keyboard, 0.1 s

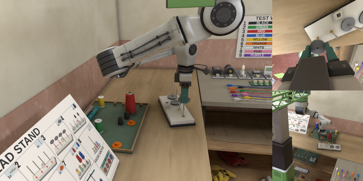R 198 422 926, 0 100 0, 17 0 98, 51. Base. Camera 548, -2 38 93, 100 4 0

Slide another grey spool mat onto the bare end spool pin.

> f13 x10
